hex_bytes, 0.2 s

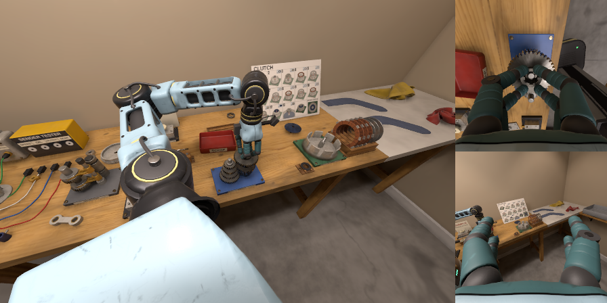R 417 46 -225, 20 7 98, 97 9 -20, 112, tips 19 -66 131, 19 66 131, -19 66 131, -19 -66 131. L 65 378 364, 0 100 0, 27 0 -96, 6, tips 19 10 130, 19 -12 130, -19 -13 130, -19 13 130. Base. Head 59 46. Camera 1395, 0 72 70, 100 0 0

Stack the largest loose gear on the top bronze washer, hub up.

800800800800800800000800800800800800800800800800800800800808803838800800800FFF800800800800800800800800800800800800800800800800800
